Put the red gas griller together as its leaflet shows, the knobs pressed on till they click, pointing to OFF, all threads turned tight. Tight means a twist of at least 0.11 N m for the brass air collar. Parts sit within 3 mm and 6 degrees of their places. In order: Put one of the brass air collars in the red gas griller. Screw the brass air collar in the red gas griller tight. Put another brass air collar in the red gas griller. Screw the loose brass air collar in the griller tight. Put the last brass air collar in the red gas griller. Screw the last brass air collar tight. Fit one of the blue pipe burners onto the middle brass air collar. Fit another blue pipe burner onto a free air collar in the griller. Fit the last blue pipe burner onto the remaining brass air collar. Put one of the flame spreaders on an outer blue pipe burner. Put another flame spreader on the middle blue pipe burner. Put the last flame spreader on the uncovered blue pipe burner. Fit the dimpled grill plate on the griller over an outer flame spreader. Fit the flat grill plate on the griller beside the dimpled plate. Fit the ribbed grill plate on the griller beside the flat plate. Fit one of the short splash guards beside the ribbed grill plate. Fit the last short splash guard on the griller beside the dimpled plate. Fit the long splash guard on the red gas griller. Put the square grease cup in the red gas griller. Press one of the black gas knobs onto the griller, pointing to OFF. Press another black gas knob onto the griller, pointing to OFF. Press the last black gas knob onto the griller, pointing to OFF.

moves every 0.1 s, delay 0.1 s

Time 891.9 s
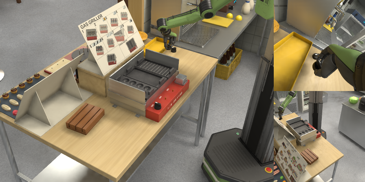C537 R550781749498600498566503575029t515525624i524569625m506569625r490542557e601702719

hold
hold
hold
R500497500
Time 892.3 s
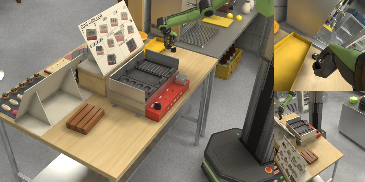C537 R550780749498600498566503575029t515525624i524569625m506569625r490542556e600700718

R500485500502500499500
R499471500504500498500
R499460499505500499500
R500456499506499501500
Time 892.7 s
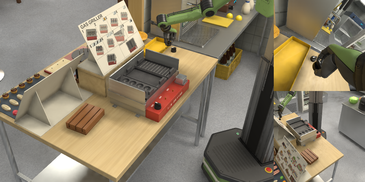C537 R550772749500600501566499575029t515525624i524569625m506569625r490542556e603701720

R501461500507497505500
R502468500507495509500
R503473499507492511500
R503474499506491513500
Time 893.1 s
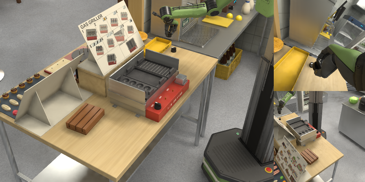C537 R550756750490599511562498579029t515525624i524568625m506569625r490542556e611703728

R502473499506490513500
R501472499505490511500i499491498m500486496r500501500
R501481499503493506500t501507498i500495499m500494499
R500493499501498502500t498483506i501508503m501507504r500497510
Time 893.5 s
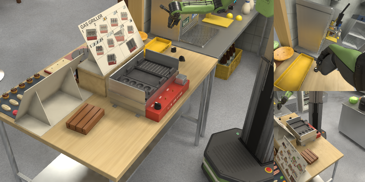C537 R550745749471594516550500587000t517546618i523557623m505557621r490543556e621703737

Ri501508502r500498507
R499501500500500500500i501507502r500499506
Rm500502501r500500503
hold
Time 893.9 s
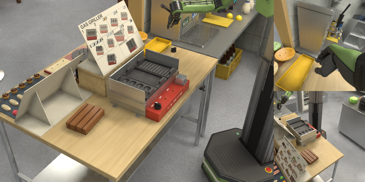C537 R550745749470594516549500587019t515530624i524564625m506564625r490541564e622703738

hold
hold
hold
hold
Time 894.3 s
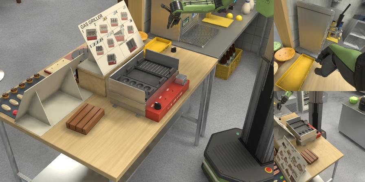C537 R550745749470594516549500587021t515529624i524565625m506564625r490540566e623703739

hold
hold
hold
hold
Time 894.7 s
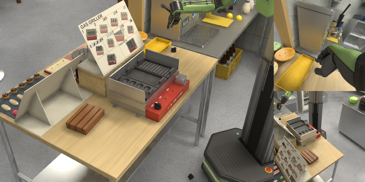C537 R550745749470594516549500587021t515529624i524565625m506564625r490540566e623703739

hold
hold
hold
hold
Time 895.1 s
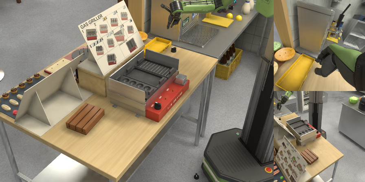C537 R550745749470594516549500587021t515529624i524565625m506564625r490540566e622703739

hold
R502503494499493497500t500498500i500502500m500502500
R503506488498485495500t500490500i500510500m500511500
R505508485498482494500t500483501i500517500m500518500
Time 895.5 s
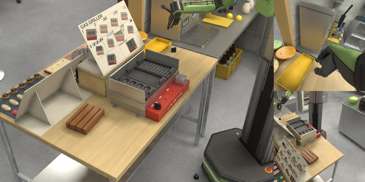C537 R551746748472595513543500590023t515528624i524566625m506566625r490540566e623703739

R505508484498482494500t500485500
R504508484498481494500
R503508484498481494500m500502500
R503509484498482494500
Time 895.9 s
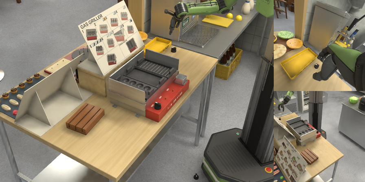C537 R553749741478598504517500599055t515512624i524582625m506582625r490540566e628705739

R503508484498482494500
R504508484499481495500
R504508484499481495500
R504509484499481496500
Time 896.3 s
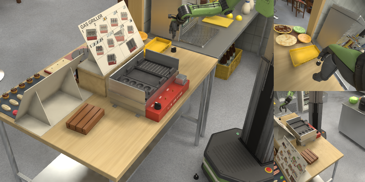C537 R554752734486599497490502599056t515511624i524582625m506583625r490540566e632706739

R504509483499481496500
R504509483499481496500
R504509483499481496500
R504508483499481497500
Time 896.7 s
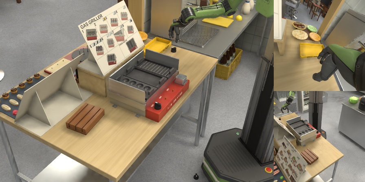C537 R556756728494600493463505593056t515511624i524582625m506583625r490540566e636708738

R504509483499481498500
R504509482500481498500
R505509482500481498500
R505509482500481499500
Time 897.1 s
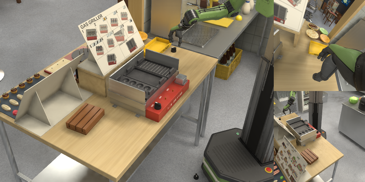C537 R558760720500600492439507579056t515511624i524582625m506583625r490540566e641709737

R505509481500480499500
R505509481500480499500
R505509481501481500500
R505510481501481501500
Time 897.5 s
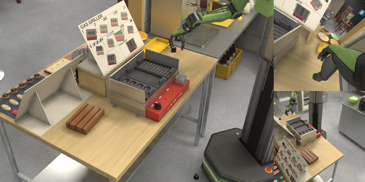C537 R561763713504600493419507558056t515511624i524582625m506583625r490540566e646711735

R506510481501481501500
R506510480501481501500
R506509480502481502500
R507510480502481502500
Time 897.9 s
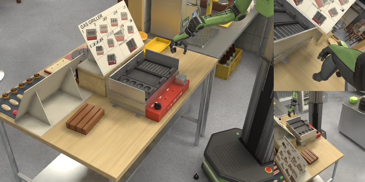C537 R563767705504600496406505534056t515511624i524582625m506583625r490540566e650713732

R507510480502481503500
R506510479502481504500
R506510481503483504500
R504507488502489502500
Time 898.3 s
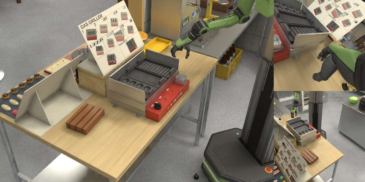C537 R565772697500600501400500507056t515511624i524582625m506583625r490540566e656715728

R502502495
hold
hold
hold
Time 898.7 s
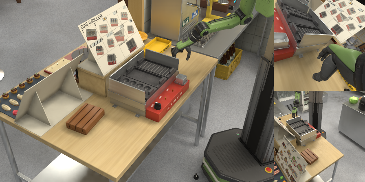C537 R566773695499600502400499500056t515511624i524582625m506583625r490540566e658716726

B496500506
B488500518
B480499532
R502499500 B472499544
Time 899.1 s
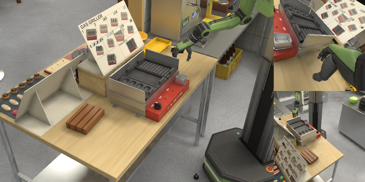C537 R567773692499600502400499497056t515511624i524582625m506583625r490540566e658716726

B465498553
R501499500 B459498561
B454497569
R500500500 B451497575
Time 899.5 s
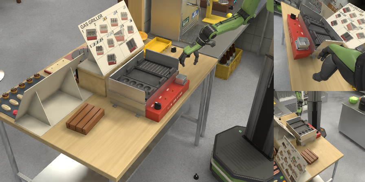C537 R578773679498600502402499481056t515511624i524582625m506583625r490540566e661716727

B449496579
B449496579
B449496576
B451497572
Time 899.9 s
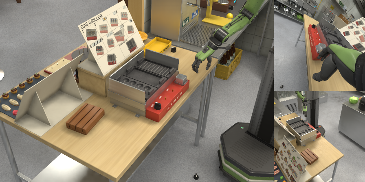C537 R595773663498600501409499459056t515511624i524582625m506583625r490540566e665716729

R500500500 B456497566
B461498560
B467498550
B474499539
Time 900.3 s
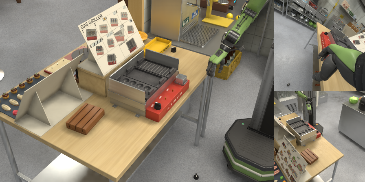C537 R612773655498600501418499442056t515511624i524582625m506583625r490540566e668716732

R499500500 B483499527
B491499513
R499501500
R499501499500500500500
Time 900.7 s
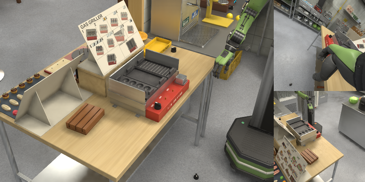C537 R618772653498600501422499437056t515511624i524582625m506583625r490540566e669716734

hold
hold
hold
B500500500
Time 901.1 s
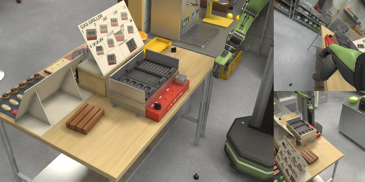C537 R618773652498600501422498437056t515511624i524582625m506583625r490540566e670716734

R500502500
R500505500e500505500
R500509500e500510500
R500511500e500513500
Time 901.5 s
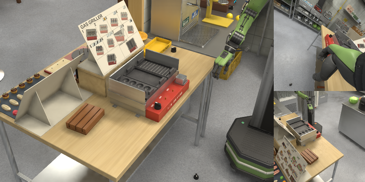C537 R618774653498600501422499437056t515511624i524582625m506583625r490540566e670716734

R500514500e500515500
R500518499e500518500
R500521499e500521500
R500524500e501522499
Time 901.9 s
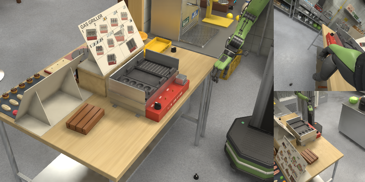C537 R618781652498600501422498437056t515511624i524582625m506583625r490540566e669723734

R500526500e501522499
R501525500e501522499
R501523500e501522500
R500523500e500522500
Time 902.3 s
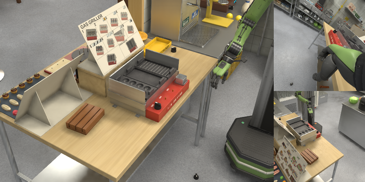C537 R618792652498600501422499437056t515511624i524582625m506583625r490540566e670732734

R500522500e500522500
R500521500e500522500
R500521500e500522500
R500522500e500522500
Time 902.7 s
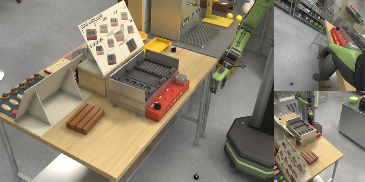C537 R618801653498600501422499437056t515511624i524582625m506583625r490540566e670742734

R501523500e500522500
R501523500e501522500
R500522500e500522500
R500522500e500522500
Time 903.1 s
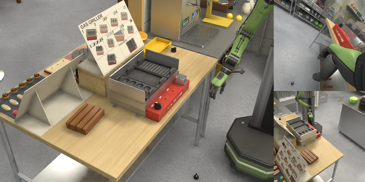C537 R618811653498600501422499437056t515511624i524582625m506583625r490540566e670751734

R500521499e500522500
R500522499e500522500
R500522500e500522500
R501523500e500522500
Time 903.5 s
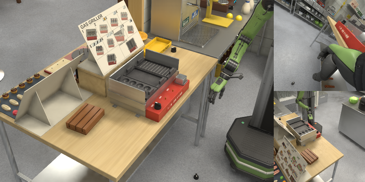C537 R618820652498600501422499437056t515511624i524582625m506583625r490540566e670761734

R501524500e501522500
R500522500e500522500
R500520500e500522500
R500521500e500522500
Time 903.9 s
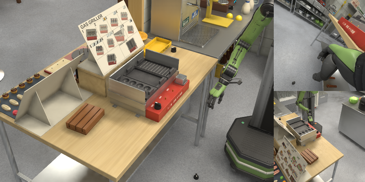C537 R618830653498600501422499437056t515511624i524582625m506583625r490540566e670770734

R500523500e500522500
R500524500e500522499
R500522500e500522500
R501521500e500522500
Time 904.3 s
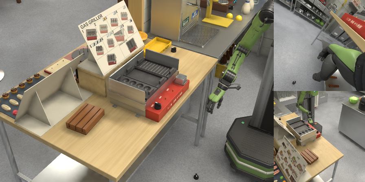C537 R618838653498600501422499437056t515511624i524582625m506583625r490540566e670780734

R501521500e500522500
R500523500e500522499
R500523500e500522499
R500523499e500522500
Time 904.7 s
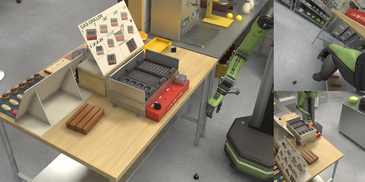C537 R618849653498600501422499437056t515511624i524582625m506583625r490540566e670789734

R500522499e500522500
R500521500e500522500
R500521500e500522501
R500523500e500522500
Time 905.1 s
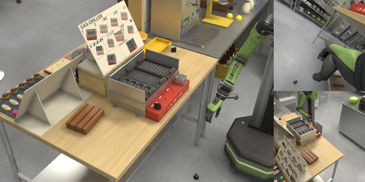C537 R618858652498600501422499437056t515511624i524582625m506583625r490540566e670799734

R500522500e500522500
R501521500e500522500
R501519500e500522501
R500517500e499521501
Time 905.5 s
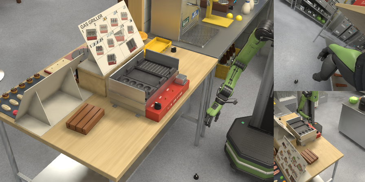C537 R618867652498600501422499437056t515511624i524582625m506583625r490540566e670808734

R500513500e499516501
R500509500e500511500
R500506500e500506500
hold
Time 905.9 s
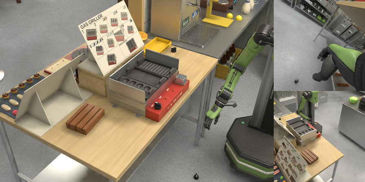C537 R618872652497600501422498437056t515511624i524582625m506583625r490540566e669815734

hold
hold
R500501500
R500503500
R500507500e500506500
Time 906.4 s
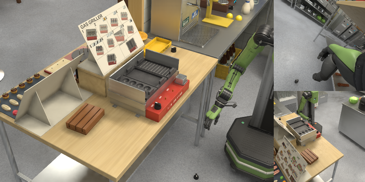C537 R618872653497600501422498437056t515511624i524582625m506583625r490540566e669816734

R500510500e500511500
R500513500e500515500
R500515500e500516500
R500519500e500519500
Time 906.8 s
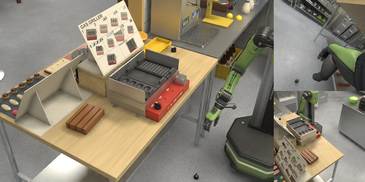C537 R618876653498600501422498437056t515511624i524582625m506583625r490540566e669820734

R500522500e500521500
R500525500e501522499
R501526500e501522498
R501524500e501522499
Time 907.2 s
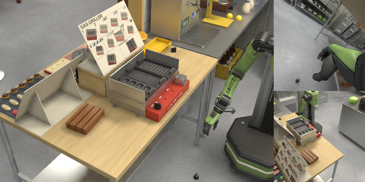C537 R618886653498600501422499437056t515511624i524582625m506583625r490540566e670828734

R500523500e500522499
R500522500e500522500
R500523500e500522500
R500523500e500522500
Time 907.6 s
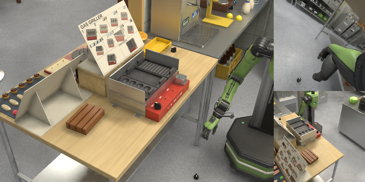C537 R618896653498600501422499437056t515511624i524582625m506583625r490540566e670838734

R500522500e500522500
R500522499e500522500
R500522499e500522499
R500522500e500522500
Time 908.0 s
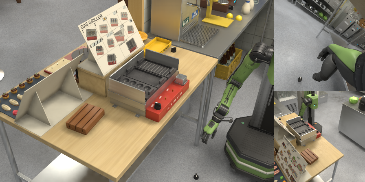C537 R618905653498600501422499437056t515511624i524582625m506583625r490540566e670847734

R501522500e500522500
R501521500e500522501
R500522500e500522500
R500522500e500522500
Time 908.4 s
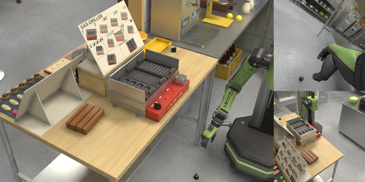C537 R618915652498600501422499437056t515511624i524582625m506583625r490540566e670857734

R500523500e500522500
R500524500e500522500
R500523500e500522500
R500523500e500522500
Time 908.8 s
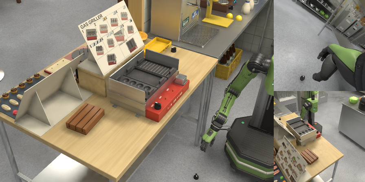C537 R618924653498600501422499437056t515511624i524582625m506583625r490540566e670866734

R500521500e500522500
R500522500e500522500
R500521500e500522500
R501522500e500522500
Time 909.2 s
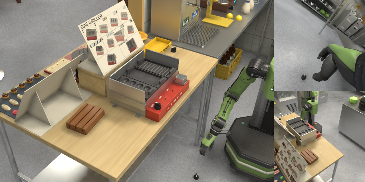C537 R618934653498600501422499437056t515511624i524582625m506583625r490540566e670876734

R500522500e500522500
R500523500e500522500
R500522500e500522500
R500523500e500522499
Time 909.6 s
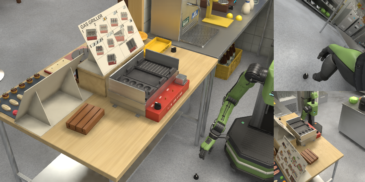C537 R618943653498600501422499437056t515511624i524582625m506583625r490540566e670885734

R500522500e500522500
R500522499e500522500
R501522500e500522500
R501523500e501522500
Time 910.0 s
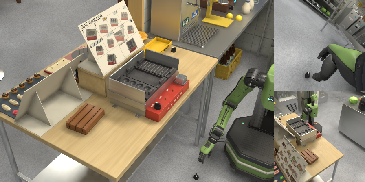C537 R618953652498600501422499437056t515511624i524582625m506583625r490540566e670895734

R500523500e500522500
R500521500e500522500
R500521500e500522500
R500521500e500522500
